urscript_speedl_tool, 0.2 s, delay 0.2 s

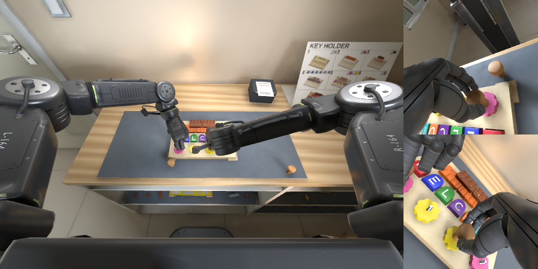R 35 503 315, 0 100 1, -14 0 99, 20, tips 13 23 104, 20 56 105, 4 55 105, -9 36 47, -18 35 43. L -94 503 316, 1 100 -1, -50 1 87, 21, tips 14 -22 105, 20 -56 105, 5 -55 105, -8 -36 47, -18 -35 43. Base. Head 0 54. Camera 571, 0 81 59, 100 0 0

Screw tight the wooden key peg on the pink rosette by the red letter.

speedl(in_tool([0.002, 0.003, -0.002, 0.04, 0.01, -0.33]), a=5) # right
rq_move(235) # right
set_thumb([-0.004, -0.048, 0.010]) # right
set_index([0.006, 0.035, 0.008]) # right
set_middle([-0.001, 0.021, 0.009]) # right
set_ring([0.000, 0.000, 0.000]) # right
set_little([0.000, 0.000, 0.000]) # right
speedl(in_tool([-0.005, 0.003, 0.001, 0.00, 0.01, -0.33]), a=5) # left
rq_move(233) # left
set_thumb([-0.002, 0.056, 0.015]) # left
set_index([0.001, -0.014, 0.001]) # left
set_middle([0.000, -0.023, 0.008]) # left
set_ring([0.000, 0.000, 0.000]) # left
set_little([0.000, 0.000, 0.000]) # left
set_base([0.000, 0.000, 0.00])
set_head([0.00, 0.00])
